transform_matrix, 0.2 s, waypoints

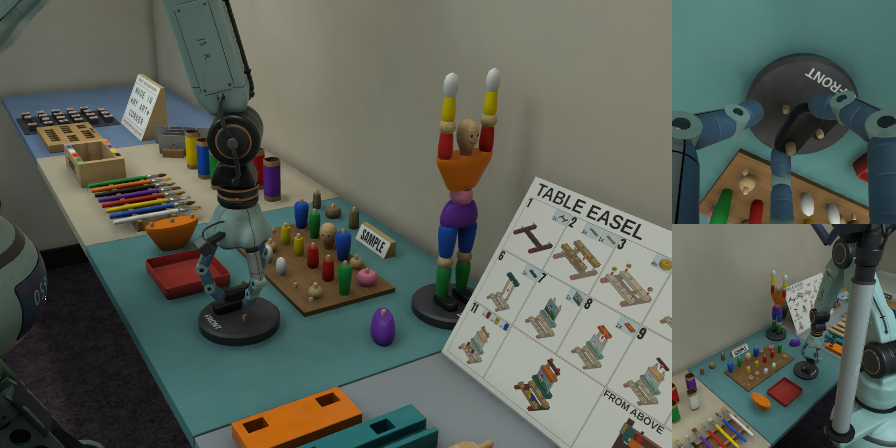R 372 -37 79, -1 1 -100, -39 92 1, 43, tips 0 -26 145, 28 13 146, -28 13 146. Base. Camera 318 -963 593, 20 90 -40, 98 -20 2
matrix: -0.921 -0.389 -0.007 0.372 -0.389 0.921 0.010 -0.037 0.002 0.012 -1.000 0.079; gripper: 0.043; thumb: 0.000 -0.026 0.145; index: 0.028 0.013 0.146; middle: -0.028 0.013 0.146
base: 0.000 0.000 0.000

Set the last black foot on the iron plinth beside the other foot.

matrix: -0.921 -0.389 -0.005 0.372 -0.389 0.921 0.004 -0.039 0.003 0.005 -1.000 0.069; gripper: 0.028; thumb: 0.000 -0.027 0.145; index: 0.021 0.012 0.144; middle: -0.021 0.012 0.144
